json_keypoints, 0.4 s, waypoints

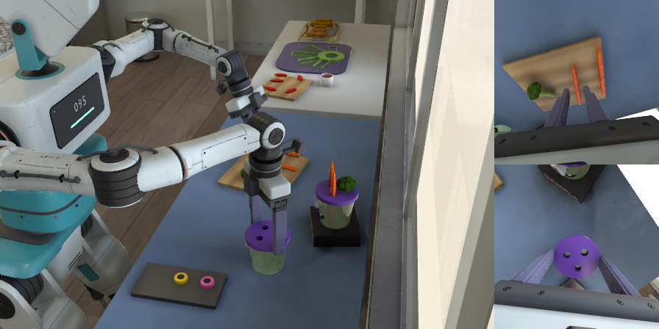R 565 -28 87, 0 0 -100, 63 -78 0, 98. L 466 389 66, 40 -14 -91, 33 95 0, 32. Base. Camera 779 -937 841, -23 82 -52, 97 25 -3
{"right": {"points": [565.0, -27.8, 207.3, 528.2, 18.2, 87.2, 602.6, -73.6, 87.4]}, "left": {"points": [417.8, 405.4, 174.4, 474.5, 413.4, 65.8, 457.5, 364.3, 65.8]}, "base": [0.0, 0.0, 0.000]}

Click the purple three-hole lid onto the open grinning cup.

{"right": {"points": [564.9, -27.7, 206.3, 522.7, 24.3, 85.7, 608.5, -81.4, 86.9]}, "left": {"points": [418.4, 405.4, 174.8, 475.0, 413.4, 66.1, 458.0, 364.2, 66.1]}, "base": [-0.1, 0.0, 0.000]}
